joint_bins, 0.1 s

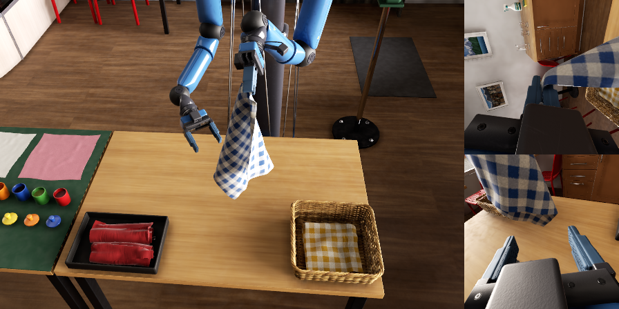R joints 12 -15 92 78 -51 -93, 481 -131 181, 73 62 -30, 65 -76 0, 80. L joints -36 11 127 -38 -78 -77, 568 29 492, 93 7 -37, -37 21 -90, 6. Torso joints 832. Base. Camera 1448 169 1156, -68 -15 -72, -18 98 -3

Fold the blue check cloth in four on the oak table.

128 128 128 128 128 128 216 128 128 128 128 128 128 16 128 128 128 128
